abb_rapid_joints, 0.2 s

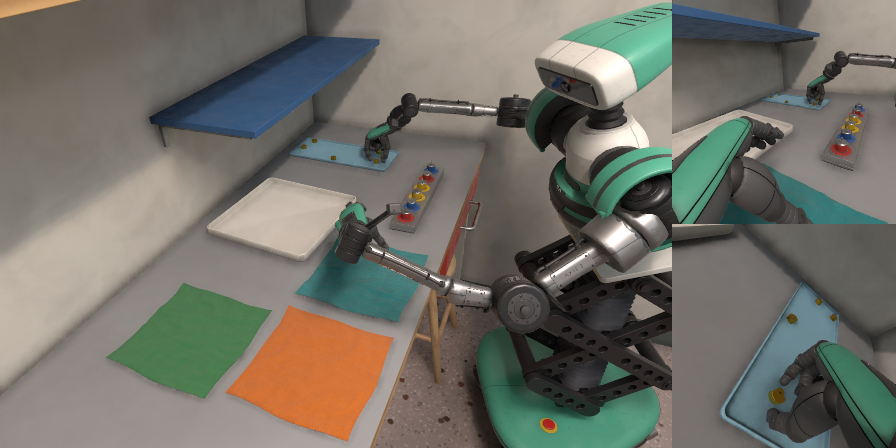R joints 20 70 1 95 53 -65 29, 550 -524 20, 0 0 -100, 93 -38 0, 18, tips 15 24 124, 15 70 126, 6 43 74, -10 40 66, -22 39 59. L joints 65 17 -23 68 96 -88 -27, 581 34 115, -40 -54 -74, -45 82 -35, 96, tips 15 12 123, 21 -106 124, 4 -106 125, -12 -107 122, -28 -104 102. Torso joints 151. Base. Camera 606 964 760, 5 -83 -56, -100 -3 -5
T_ROB_R: MoveAbsJ [19.6,70.0,0.9,95.0,53.4,-64.6,29.4], vmax, fine, tool0;
T_ROB_R: g_MoveTo 18.2;
T_ROB_R: Set_thumb [15.0,23.6,124.3];
T_ROB_R: Set_index [15.0,70.2,125.5];
T_ROB_R: Set_middle [6.2,43.5,74.1];
T_ROB_R: Set_ring [-9.8,40.1,65.8];
T_ROB_R: Set_little [-21.6,39.0,59.4];
T_ROB_L: MoveAbsJ [64.8,17.0,-23.4,68.4,95.6,-87.5,-27.2], vmax, fine, tool0;
T_ROB_L: g_MoveTo 96.0;
T_ROB_L: Set_thumb [15.1,12.1,123.1];
T_ROB_L: Set_index [21.1,-105.7,124.2];
T_ROB_L: Set_middle [4.0,-106.2,125.3];
T_ROB_L: Set_ring [-12.5,-106.9,121.5];
T_ROB_L: Set_little [-28.1,-104.4,102.2];
Set_torso [151.0];
Set_base [0.0,0.0,0.0];

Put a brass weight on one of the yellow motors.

T_ROB_R: MoveAbsJ [19.6,70.0,0.8,94.9,53.3,-64.6,29.3], vmax, fine, tool0;
T_ROB_R: g_MoveTo 11.2;
T_ROB_R: Set_thumb [15.0,29.6,124.3];
T_ROB_R: Set_index [15.0,64.2,125.5];
T_ROB_R: Set_middle [6.2,43.5,74.2];
T_ROB_R: Set_ring [-9.8,40.1,65.9];
T_ROB_R: Set_little [-21.4,39.1,59.5];
Set_base [0.0,0.1,0.0];
